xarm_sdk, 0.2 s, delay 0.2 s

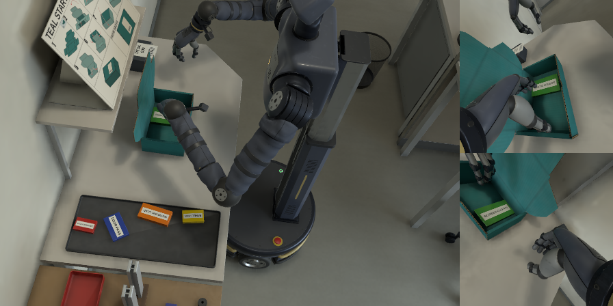R 426 -238 162, -16 -6 -99, 92 34 -17, 30, tips 15 24 124, 21 69 125, 4 69 125, -13 70 122, -27 71 109. L 435 60 128, 0 0 -100, -35 94 0, 90, tips 15 5 125, 21 -99 126, 4 -99 125, -12 -100 122, -28 -100 105. Base. Camera 262 1092 1531, -3 -55 -83, -99 -10 10
right.set_servo_cartesian([426.1, -237.6, 162.1, -170.1, -0.2, 110.1])
right.set_gripper_position(263)
right.move_thumb(14.9, 24.2, 124.3)
right.move_index(21.0, 69.0, 125.2)
right.move_middle(4.5, 68.9, 125.3)
right.move_ring(-12.9, 69.5, 121.7)
right.move_little(-27.1, 71.4, 109.1)
left.set_servo_cartesian([435.2, 59.6, 127.5, -179.8, -0.1, -159.5])
left.set_gripper_position(795)
left.move_thumb(14.7, 5.5, 124.7)
left.move_index(20.8, -99.2, 125.7)
left.move_middle(3.8, -99.5, 125.1)
left.move_ring(-12.4, -99.6, 121.9)
left.move_little(-27.8, -99.6, 104.9)
base.move(0.0, 0.0, 0.0)

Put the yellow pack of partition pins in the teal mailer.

right.set_servo_cartesian([426.1, -238.0, 162.0, -170.1, -0.1, 110.1])
right.move_thumb(15.1, 24.3, 124.3)
right.move_index(21.1, 68.8, 125.1)
right.move_middle(4.5, 68.4, 125.4)
right.move_little(-27.2, 71.5, 109.1)
left.set_servo_cartesian([393.8, 163.1, 126.6, -180.3, -0.1, -132.3])
left.set_gripper_position(796)
left.move_index(20.8, -99.1, 125.7)
left.move_middle(3.8, -99.2, 125.1)
left.move_ring(-12.4, -98.9, 121.8)
left.move_little(-27.8, -99.7, 104.9)
base.move(0.1, 0.0, 0.0)
